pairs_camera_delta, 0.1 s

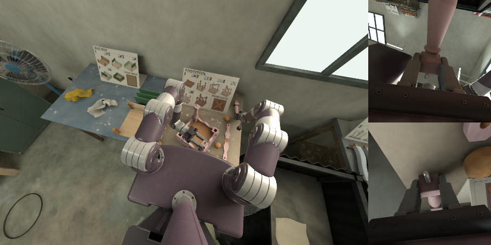R 438 -45 1018, 8 -6 100, -99 -14 7, 35. L 115 127 740, 79 55 -28, 62 -70 35, 35. Base. Camera 1674, 0 -45 -89

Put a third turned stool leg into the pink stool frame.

R: position x=-1 y=-1 z=+0 rotation rx=-0.1 ry=-0.1 rz=+0.0 grip=-10 | L: position x=+0 y=+0 z=+0 rotation rx=+0.5 ry=-0.1 rz=+0.1 grip=-35 | base forward=+0 left=+0 turn_left=+0.0
